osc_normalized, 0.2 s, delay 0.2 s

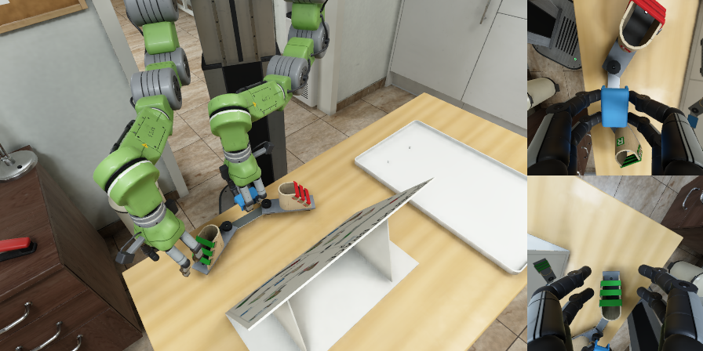R 620 -194 124, 0 0 -100, -55 -83 0, 66, tips 18 -41 147, 18 41 146, -18 41 146, -18 -41 146. L 464 -30 100, -1 1 -100, 89 45 0, 31, tips 18 23 145, 18 -24 146, -18 -24 146, -18 23 145. Base. Camera 988 15 713, -69 0 -72, 11 99 -10

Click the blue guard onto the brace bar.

[0.000, 0.000, 0.000, 0.000, 0.000, 0.000, -0.05, 0.000, 0.000, 0.000, 0.000, 0.000, 0.000, 0.000, 0.000, 0.000, 0.000, 0.000, 0.000, 0.001, -0.008, -0.028, 0.000, 0.000, 0.000, 0.75, 0.000, 0.000, 0.000, 0.000, 0.000, 0.000, 0.000, 0.000, 0.000, 0.000, 0.000, 0.000, 0.000, 0.000, 0.000]
